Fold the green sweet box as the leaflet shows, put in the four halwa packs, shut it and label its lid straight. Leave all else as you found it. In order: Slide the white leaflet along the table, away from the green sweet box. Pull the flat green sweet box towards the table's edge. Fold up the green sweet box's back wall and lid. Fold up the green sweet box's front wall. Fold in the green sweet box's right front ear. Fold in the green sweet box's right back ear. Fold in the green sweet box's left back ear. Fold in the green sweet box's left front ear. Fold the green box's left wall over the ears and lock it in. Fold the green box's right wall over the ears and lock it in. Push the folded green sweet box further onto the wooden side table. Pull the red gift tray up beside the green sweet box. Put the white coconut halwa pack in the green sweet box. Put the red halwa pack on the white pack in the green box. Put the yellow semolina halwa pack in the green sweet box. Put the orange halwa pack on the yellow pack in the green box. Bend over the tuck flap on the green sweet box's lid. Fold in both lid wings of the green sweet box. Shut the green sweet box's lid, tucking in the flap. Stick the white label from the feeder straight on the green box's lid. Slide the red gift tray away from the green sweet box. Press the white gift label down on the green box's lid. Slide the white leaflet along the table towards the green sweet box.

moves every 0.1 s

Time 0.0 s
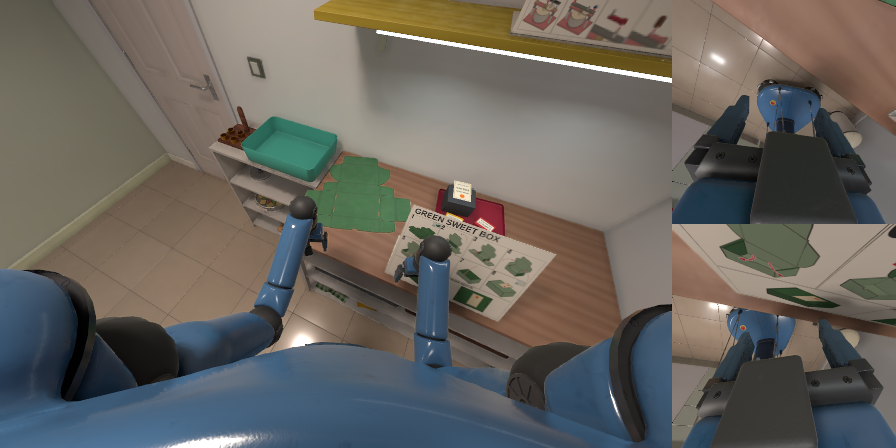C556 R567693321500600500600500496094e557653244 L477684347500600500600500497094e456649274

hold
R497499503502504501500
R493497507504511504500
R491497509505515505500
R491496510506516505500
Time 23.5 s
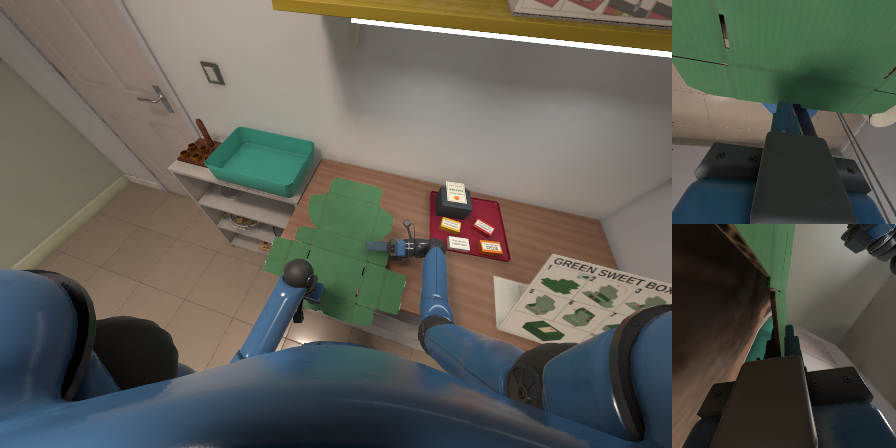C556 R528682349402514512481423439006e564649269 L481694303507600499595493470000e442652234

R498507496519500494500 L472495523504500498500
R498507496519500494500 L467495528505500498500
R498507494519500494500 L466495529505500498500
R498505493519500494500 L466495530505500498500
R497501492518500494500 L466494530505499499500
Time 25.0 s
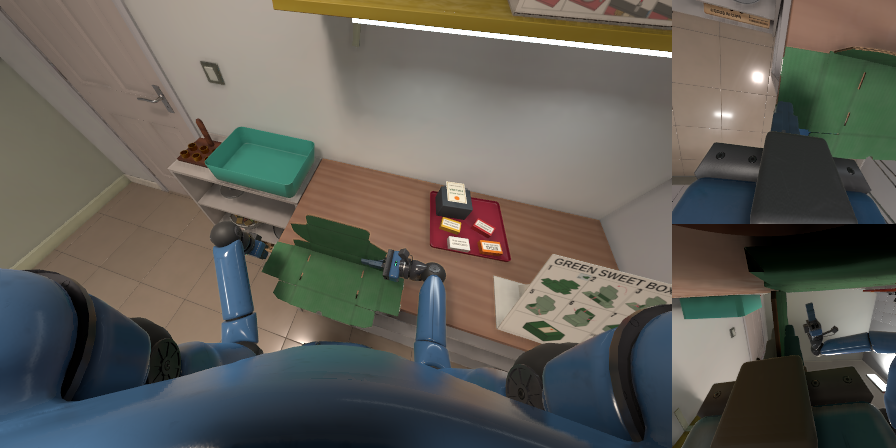C556 R525685337408523533471516406006e556653243 L436687340516596521595491469000e448653254

R497502492516500495500
R497502493516500495500
R497503493516500495500
R497504493515500495500
R497505492515500495500
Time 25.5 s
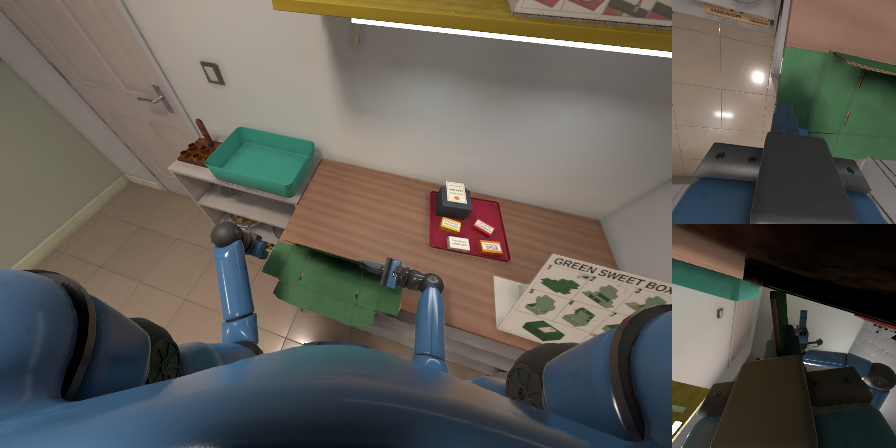C556 R523686332410520539473546415006e554653235 L436687340516597521595491470000e447653254

R498506493515500495500
R498506493515499495500
R498506494514499495500
R499505497508500497500
R500502500501500500500
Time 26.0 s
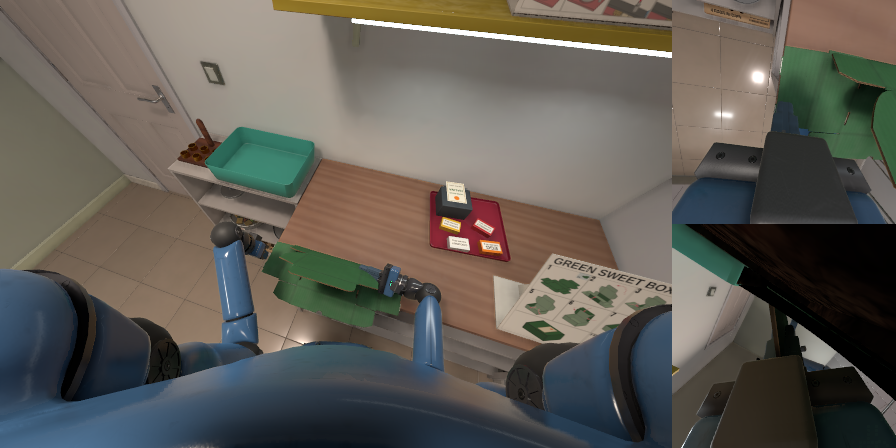C556 R522688329412517544479568430006e553652231 L436687340516597521595491470000e448653254

R501500504493500503500 L500500501
R502497507486500505500
R503496508483500506500
R503496509482500506500
R503496509482500506500
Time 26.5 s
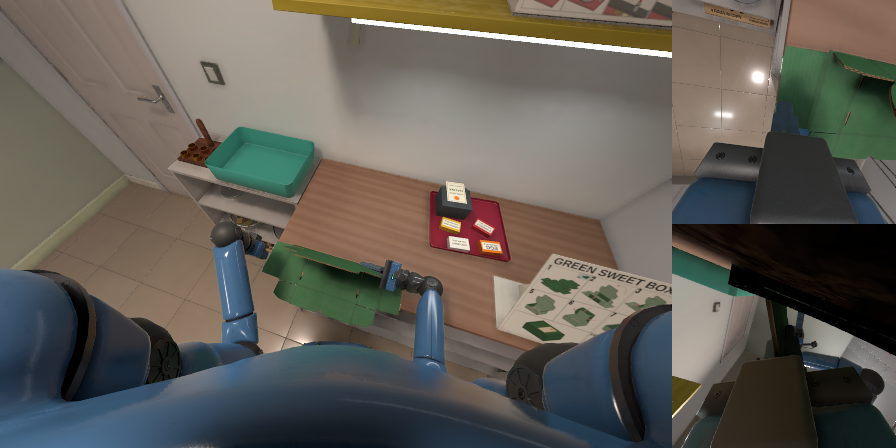C556 R523686332410520539474548416006e554653235 L436687340516597521595491470000e447653254

R503497509482501506500
R503497509483501506500
R503498509483500506500
R503498509483500506500
R503498509483500505500
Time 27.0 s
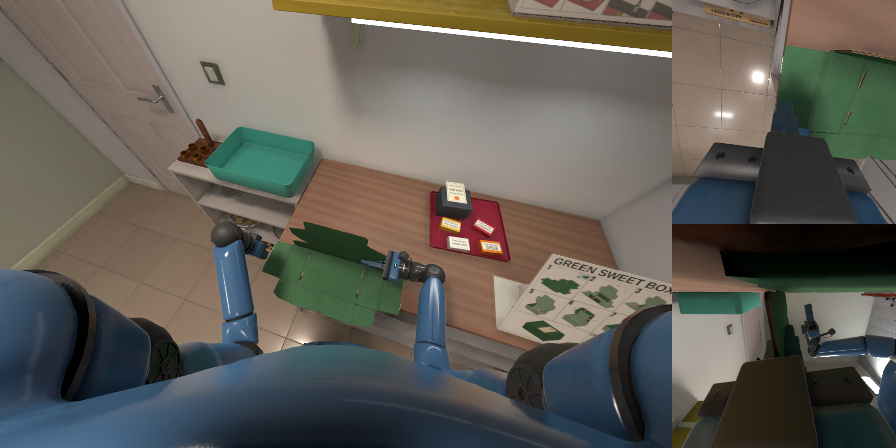C556 R524685337408522532470515406006e556653243 L436687340516597521595491470000e447653254

R503499509484500505500
R503500509484500506500
R503500509484500506500
R503500509484501505500
R503501509483501505500
